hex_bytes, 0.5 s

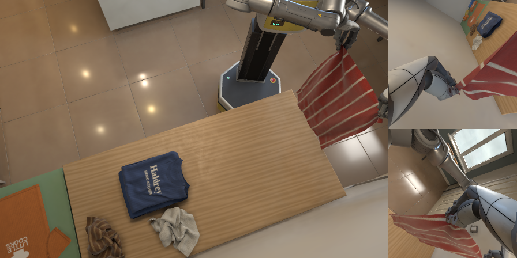R 633 1032 739, 14 90 -40, 91 4 40, 0, tips 17 41 135, 27 51 135, 7 53 137, -11 51 132. L 745 1033 425, 16 87 -47, 84 13 53, 0, tips 17 -40 134, 23 -54 135, 6 -47 133, -11 -51 131. Base. Camera 2459, 0 94 33, 100 0 0

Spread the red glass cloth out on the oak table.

8F381BA09800800800FF580080080080080080080080080080080080091A8419E8800800800FED80080C800800800800800800800800800800800800800
